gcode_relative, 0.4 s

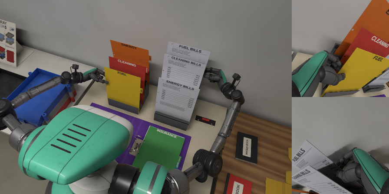R 724 -258 322, 12 98 -18, 99 -13 -6, 5, tips 15 36 125, 24 56 126, 7 57 126, -10 40 66, -21 39 59. L 582 235 206, 8 -90 -43, -99 -10 2, 5, tips 15 -37 125, 24 -57 126, 7 -57 125, -10 -40 66, -21 -39 59. Base. Camera -153 -252 1137, 59 20 -78, 35 -94 2

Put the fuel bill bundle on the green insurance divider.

T1 G91 G1 X-1.5 Y0.0 Z0.5 A0.0 B0.0 C0.0 S0.0
T1 M100 (thumb) 1.9 16.0 -6.1
T1 M100 (index) -1.7 -8.0 -3.2
T1 M100 (middle) -0.9 -7.9 -3.7
T1 M100 (ring) 0.1 0.0 -2.0
T2 G91 G1 X-2.2 Y-0.7 Z-0.2 A0.0 B0.0 C0.0 S0.0
T2 M100 (thumb) 2.0 -14.4 -5.6
T2 M100 (index) -1.2 7.4 -3.0
T2 M100 (middle) -0.9 6.5 -3.1
T2 M100 (ring) 0.0 0.0 -1.6
